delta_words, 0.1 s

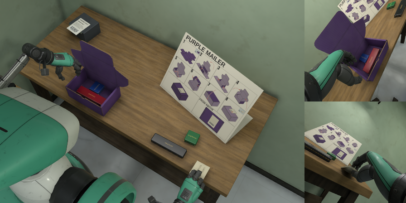R 172 1265 464, 46 58 67, 32 -82 48, 2, tips 15 39 123, 23 56 124, 6 56 124, -10 42 57, -22 41 52. L -365 1151 881, 1 100 0, -91 1 -42, 50, tips 15 -14 124, 21 -80 125, 4 -80 125, -13 -80 122, -27 -82 109. Base. Camera 2103, 0 84 54, 100 0 0

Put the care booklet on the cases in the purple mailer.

R right 3 up 41 away 3 tipnear 3 tipleft 2 close 2t501513495i499493497m500493497r500500499l500500500 L right 0 open 1t500500500i500500500m500499500r500500500l500500500
